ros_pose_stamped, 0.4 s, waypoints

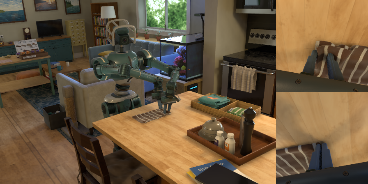R 434 63 15, 24 -8 -97, 7 99 -7, 3. L 522 48 16, -15 -8 -98, -7 -99 9, 25. Base. Camera 1942 -1189 843, -77 54 -33, 58 81 -5
right_pose: {position: {x: 0.4345, y: 0.0634, z: 0.0154}, orientation: {x: 0.033, y: 0.991, z: -0.039, w: 0.124}}
right_gripper: {position: 0.0027}
left_pose: {position: {x: 0.5224, y: 0.0481, z: 0.0162}, orientation: {x: 0.995, y: -0.041, z: -0.076, w: 0.044}}
left_gripper: {position: 0.0251}
base: {forward: 0.0000, left: 0.0000, turn_left: 0.000}

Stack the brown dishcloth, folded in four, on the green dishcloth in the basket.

right_pose: {position: {x: 0.4344, y: 0.0638, z: 0.0134}, orientation: {x: 0.032, y: 0.991, z: -0.040, w: 0.122}}
right_gripper: {position: 0.0000}
left_pose: {position: {x: 0.5239, y: 0.0570, z: 0.0122}, orientation: {x: 0.995, y: -0.040, z: -0.078, w: 0.043}}
left_gripper: {position: 0.0255}
base: {forward: -0.0001, left: 0.0005, turn_left: 0.000}
